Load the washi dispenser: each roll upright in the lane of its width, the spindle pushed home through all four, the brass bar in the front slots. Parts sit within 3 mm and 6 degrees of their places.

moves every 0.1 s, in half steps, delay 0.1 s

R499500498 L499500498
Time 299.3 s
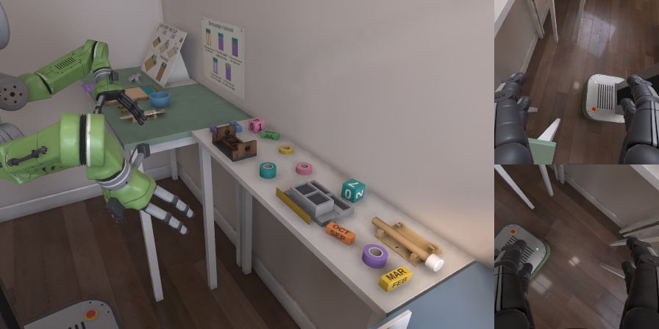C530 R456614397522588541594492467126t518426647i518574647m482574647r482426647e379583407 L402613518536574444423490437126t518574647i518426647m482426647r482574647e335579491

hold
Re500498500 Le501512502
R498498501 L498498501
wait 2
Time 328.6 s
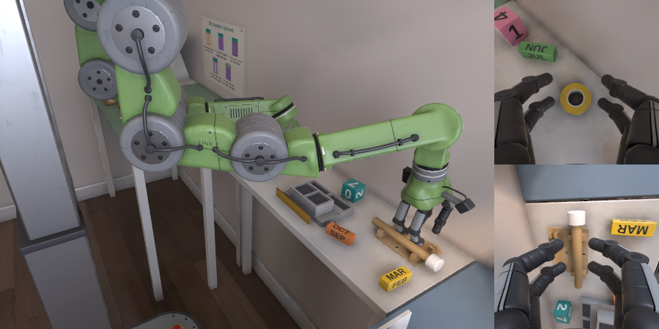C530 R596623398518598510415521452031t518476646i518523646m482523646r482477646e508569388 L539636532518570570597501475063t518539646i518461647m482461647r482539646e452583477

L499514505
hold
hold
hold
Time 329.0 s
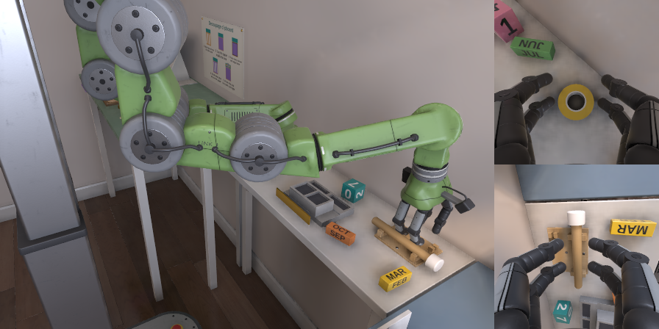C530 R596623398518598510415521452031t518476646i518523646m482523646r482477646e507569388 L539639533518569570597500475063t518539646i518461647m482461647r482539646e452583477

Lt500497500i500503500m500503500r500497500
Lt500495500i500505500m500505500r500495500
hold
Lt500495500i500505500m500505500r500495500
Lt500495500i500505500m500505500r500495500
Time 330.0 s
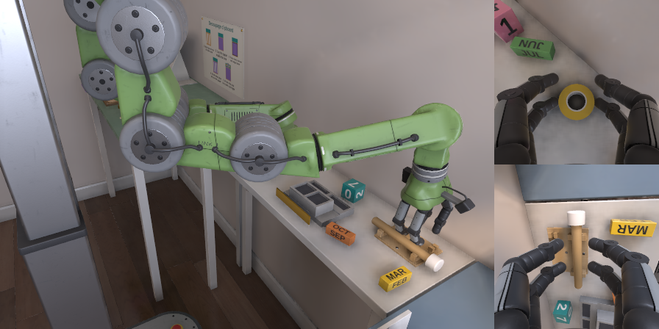C530 R596623398518598510415521452031t518476646i518523646m482523646r482477646e508569388 L539639533518569570597500475045t518530646i518469646m482467647r482534646e452583477

L496480500t500503501i500496501m500501500r500498500
L496460500497500499500
L489448502495498499500m500501500r500498500
L476440503485492498500r500497500
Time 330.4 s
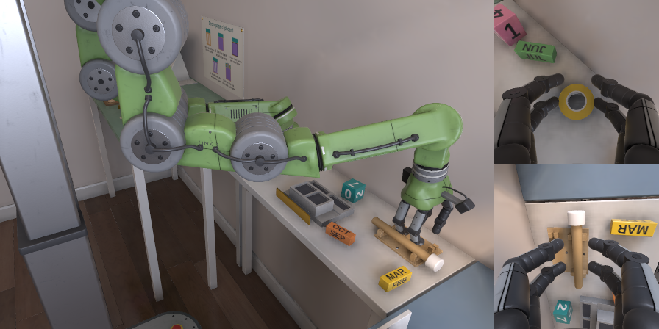C530 R596623398518598510415521452031t518476646i518523646m482523646r482477646e508569388 L539635533518570569597500475039t518528646i518473646m482468647r482532647e451583477

L465444504477488497500m500503500
L474462504485492498500r500496500
L488486503m500504500
Lr500496500
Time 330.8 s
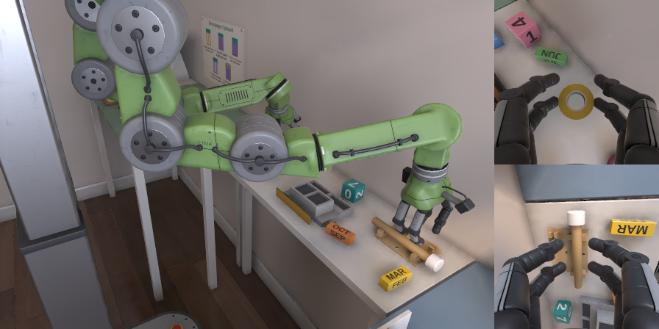C530 R596623398518598511415521452031t518476646i518523646m482523646r482477646e508569388 L534625533516577562598495480044t518530647i518470647m482467647r482532647e448580478

Lm500505500r500495500
Lm500505499
Lr500495499
L493496500497498499500m500506499
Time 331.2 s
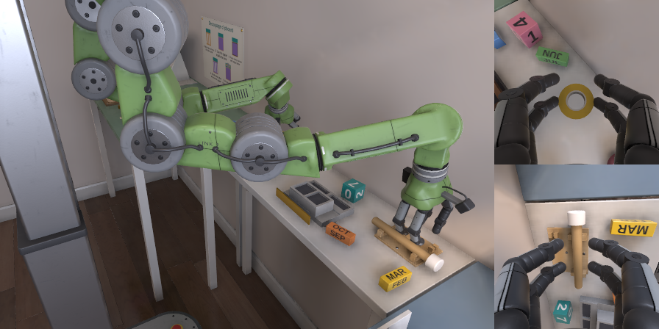C530 R596623398518598510415521452031t518476646i518523646m482523646r482477646e508569388 L534625533516577562598496480044t518530647i518470647m482468647r482532647e448579478

L480490502485492498500m500506499r500494499
L468482505472486496500r500494499
L462480506465484495500
L459480506465484495500m500507498r500494498
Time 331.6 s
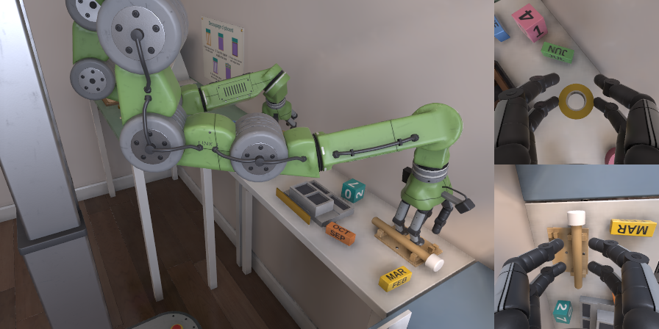C530 R596623398518598510415521452031t518476646i518523646m482523646r482477646e508569388 L530623533514583554599492486045t518530647i518470647m482468647r482532647e447578480

L459482506465482495500
L459484506465482495500m500507498r500493498
L459486506466482497500
L459488506466482497500m500507499
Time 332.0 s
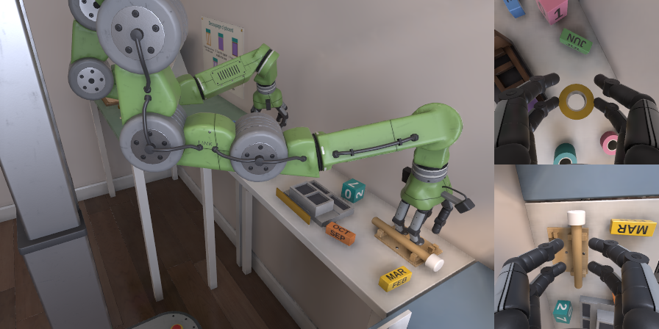C530 R596623398518598510415521452031t518476646i518523646m482523646r482477646e508569388 L522620534512594533599487501045t518530647i518470647m482468646r482532647e445575483

L459490506465482495500m500508499
L459492506463484497500r500492499
L459492506465484495500
L459494506465482495500
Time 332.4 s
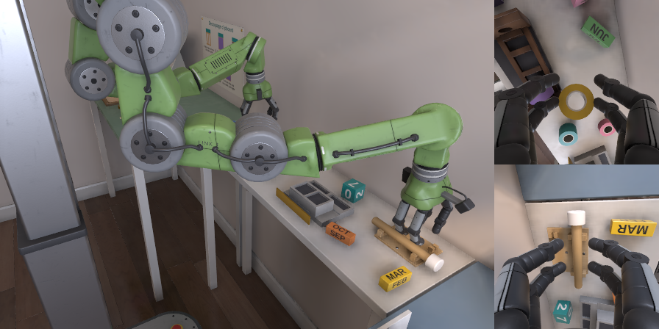C530 R596623398518598510415521452031t518476646i518523646m482523646r482477646e508569388 L514618534512599510598486517045t518530647i518470647m482468647r482532647e443573488

L458496504465482495500
L458498504465484495500m500509499r500491499
L459500506465484495500r500491498
L459500506465484495500
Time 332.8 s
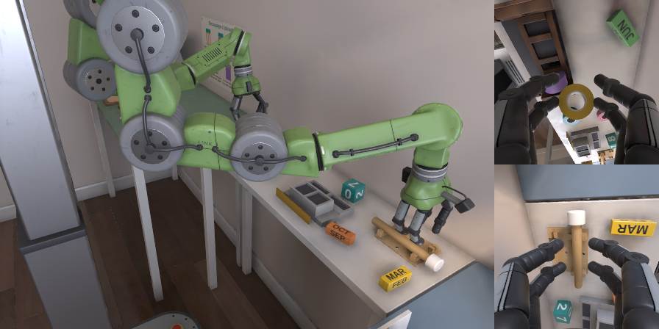C530 R596623398518598510415521452031t518476646i518523646m482523646r482477646e508569388 L506617535516598486594489532045t518530647i518470647m482468647r482532647e440571492

L458502504465484495500m500509498
L458506504466484497500r500491498
L464522503470484497500m500510498
L472536503477488497500r500490498
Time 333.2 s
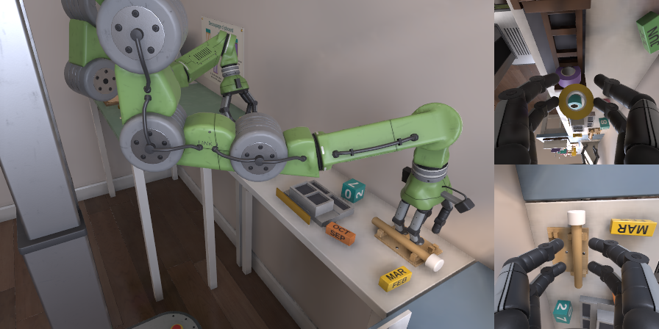C530 R596623398518598510415521452031t518476646i518523646m482523646r482477646e508569388 L498618535522591464589496545045t518530647i518470647m482468647r482531647e437570497

L482528501486494499500
L493510500m500510498
hold
Lm500511497
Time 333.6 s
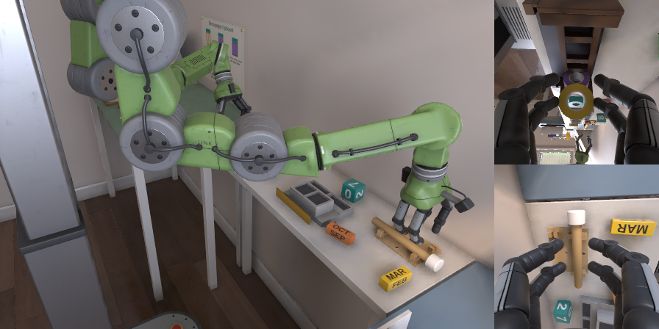C530 R596623398518598510415521452031t518476646i518523646m482523646r482477646e508569388 L494623535526586455586501550045t518530647i518470647m482468647r482531647e435572499

hold
Lr500489498
L498508501
L498526501502500499500m500511498
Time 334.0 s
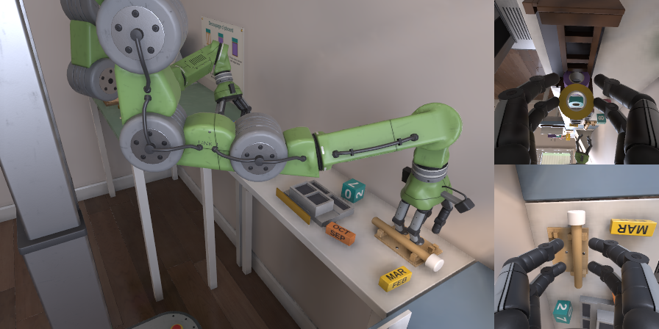C530 R596623398518598510415521452031t518476646i518523646m482523646r482477646e508569388 L495623535525586455586501550045t518530647i518470647m482469646r482532647e435572499

L498536501
L498536501
L498530501r500488498
L497526499m500512498
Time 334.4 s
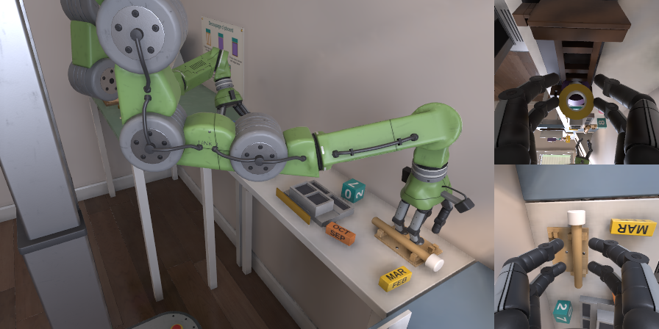C530 R596623398518598510415521452031t518476646i518523646m482523646r482477646e508569388 L495629536526586456586500550045t518530647i518470647m482469646r482532647e435575499

L498520497
L500510493
L503502493
L501502495
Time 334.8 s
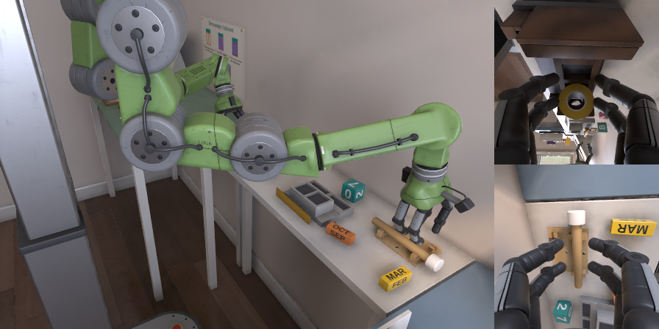C530 R596623398518598510415521452031t518476646i518523646m482523646r482477646e508569388 L495634535526586456586500550045t518530647i518470647m482469647r482531647e435577499

L497504499507500503500r500487498
L495506503518500510500
L496504505528500516500m500513497r500487497
L496504505531500517500
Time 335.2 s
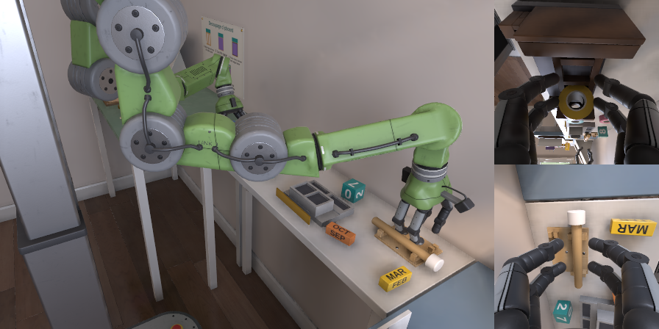C530 R596623398518598510415521452031t518476646i518523646m482523646r482477646e508569388 L495635535523589461586500550045t518530647i518470647m482469647r482531647e435578497

L495504503524500513500
Lr500487497
hold
hold
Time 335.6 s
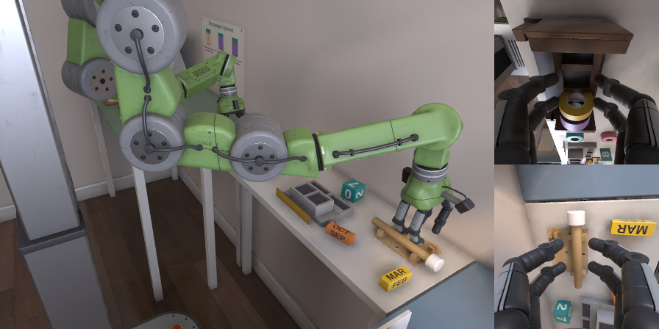C530 R596623398518598510415521452031t518476646i518523646m482523646r482477646e508569388 L494636536515596476586499550045t518530647i518469647m482469647r482531647e435578493

Lr500487497
Lm500513498
Lt500504500i500497500m500510498r500490497
Lt500509500i500492500m500504499r500496498
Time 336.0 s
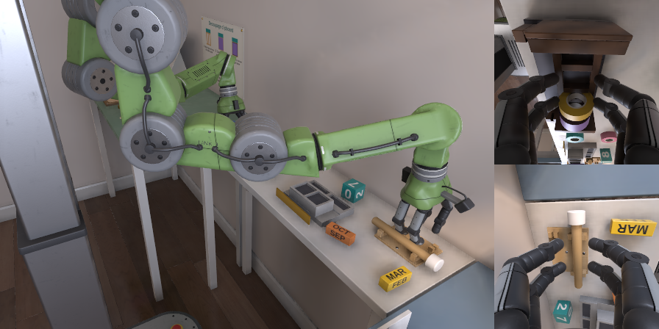C530 R596623398518598510415521452031t518476646i518523646m482523646r482477646e508569388 L494636537515596476586499550045t518530647i518469647m482469646r482531647e435578493

Li500492500m500502499r500498499
Lm500501499r500499499
Lt500502500m500500499r500500499
Lm500498500r500502500
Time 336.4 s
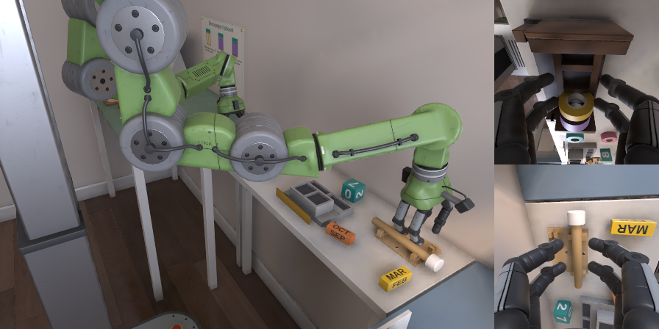C530 R596623398518598510415521452031t518476646i518523646m482523646r482477646e508569388 L494636537515596476586500550061t518539647i518462647m482468646r482533646e435578493

Lm500497500r500503500
Lm500497500r500503501
Lm500495501r500505501
hold
hold
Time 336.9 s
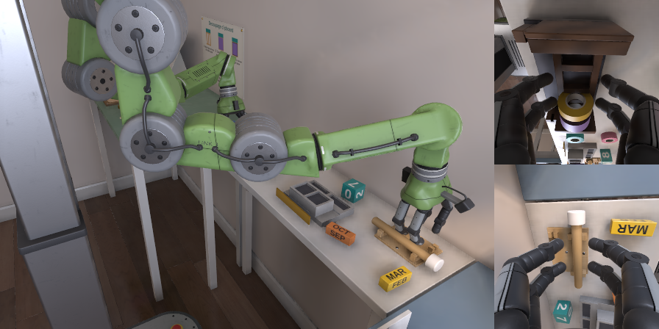C530 R596623398518598510415521452031t518476646i518523646m482523646r482477646e508569388 L494636537514596476586500550062t518539647i518461647m482464646r482536646e435579493

Lm500498500
L499488498r500501500
L499460498
L500436496503502501500
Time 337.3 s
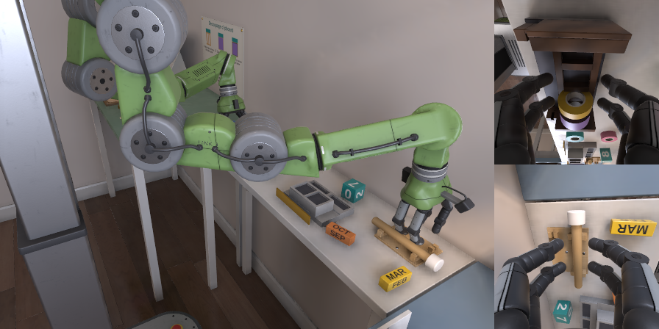C530 R596623398518598510415521452031t518476646i518523646m482523646r482477646e508569388 L494633536515596476586499550062t518539647i518461647m482461647r482539647e435577493

L508438481512510500500
L516454465519520500500
L521474453526524501500
L521490450529526501500
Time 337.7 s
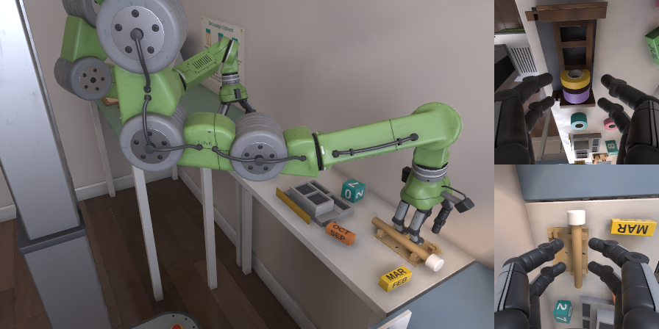C530 R596623398518598510415521452031t518476646i518523646m482523646r482477646e508569388 L496623532513598485591495542062t518539647i518461647m482460647r482539646e434575489

L521498450529526501500
L522500452528526500500
L522500452528526500500
L521500453528526500500
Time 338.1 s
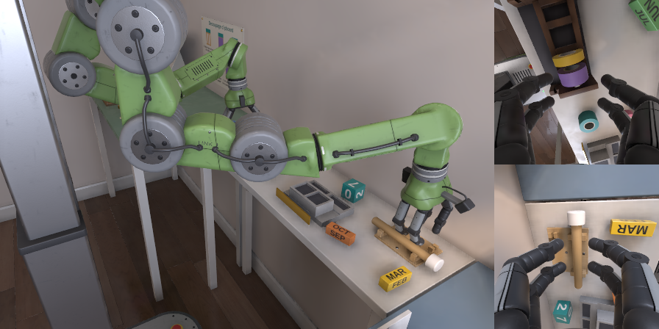C530 R596623398518598510415521452031t518476646i518523646m482523646r482477646e508569388 L502623522511599504597488522062t518539647i518461647m482460647r482539646e431576481

L520500451528526500500
L521500450528526500500
L521498450528526500500
L521498453528526500500
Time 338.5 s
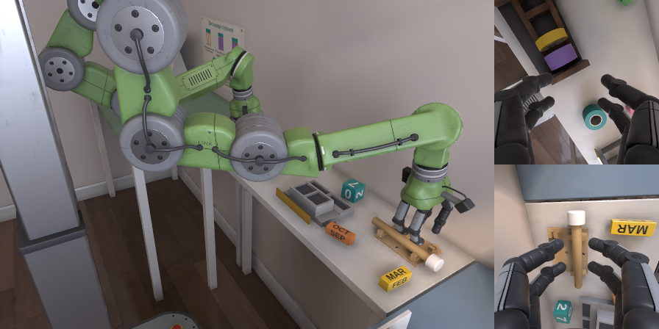C530 R596623398518598510415521452031t518476646i518523646m482523646r482477646e508569388 L507622512513596523599486500062t518539647i518461647m482460647r482539646e427579475

L521500453528526500500
L521502453528526500500
L521500453528526500500
L520498451528526500500
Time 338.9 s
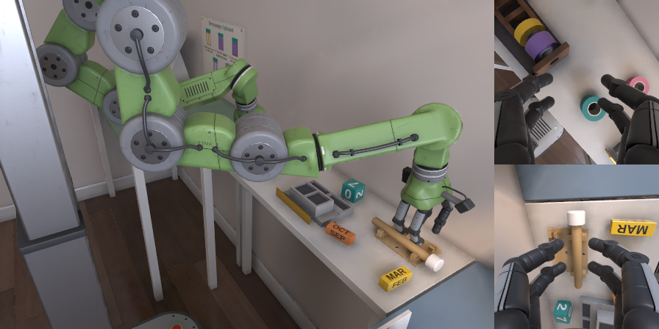C530 R596623398518598510415521452031t518476646i518523646m482523646r482477646e508569388 L512622502519590539597489479062t518539647i518461647m482460647r482539646e424580472

L520500451528528500500
L519502454528528500500
L519500454528526500500
L518500456525524499500
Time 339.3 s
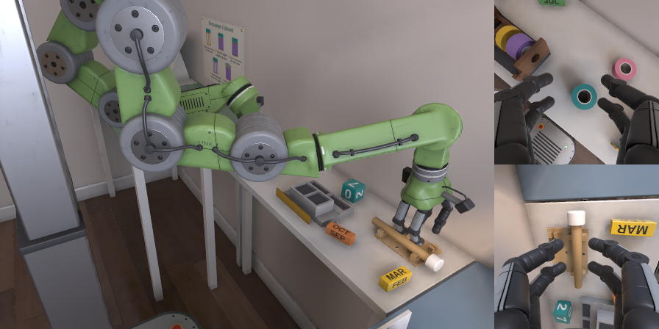C530 R596623398518598510415521452031t518476646i518523646m482523646r482477646e508569388 L517622493528580553591496458062t518539647i518461647m482460647r482539646e423581471

L511500475514514501500
L502500492504506500500
hold
hold
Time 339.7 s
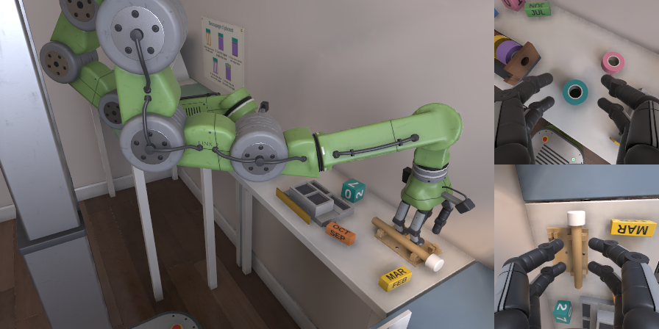C530 R596623398518598510415521452031t518476646i518523646m482523646r482477646e508569388 L519622488533575557587500450062t518539647i518461647m482460647r482539646e424582470

hold
L498504504
L501528513
L506552522498498501500
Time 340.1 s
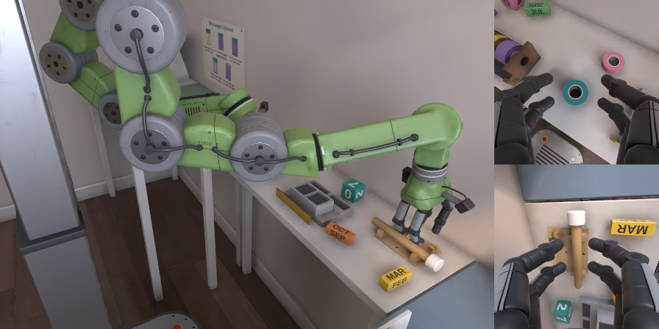C530 R596623398518598510415521452031t518476646i518523646m482523646r482477646e508569388 L519623488533575557587500450062t518539647i518461647m482460647r482539646e423582470

L507556524
L506550518
L502542511
L500532507
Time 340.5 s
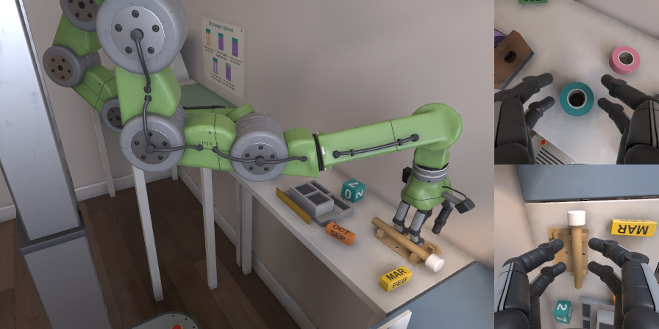C530 R596623398518598510415521452031t518476646i518523646m482523646r482477646e508569388 L521635493532576557587500451062t518539647i518461647m482460647r482539646e425586470

L499518505
L498506501
hold
hold
Lt500497500i500503500m500503500r500497500
